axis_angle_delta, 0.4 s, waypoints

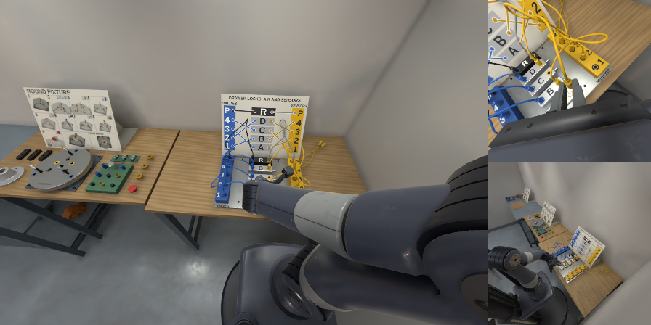R 328 59 138, 56 -36 -75, -53 -85 1, 13. Base. Camera 16 158 662, 63 4 -78, 6 -100 0

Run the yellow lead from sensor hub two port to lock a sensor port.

position: 0.4 1.6 -2.9; rotation: -0.43 -0.76 -0.49 4.6; gripper: 0.0
base: 0.0 0.0 0.0
